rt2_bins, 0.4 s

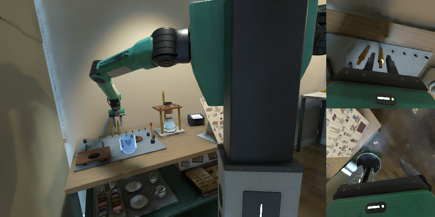R 480 -367 472, 0 0 -100, 0 -100 0, 110. L 547 708 88, -1 0 -100, 52 -85 -1, 34. Base. Camera -578 164 461, 96 17 -22, 16 -98 -7

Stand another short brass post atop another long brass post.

0 128 128 128 128 128 128 0 128 128 108 128 128 128 177 128 128 128
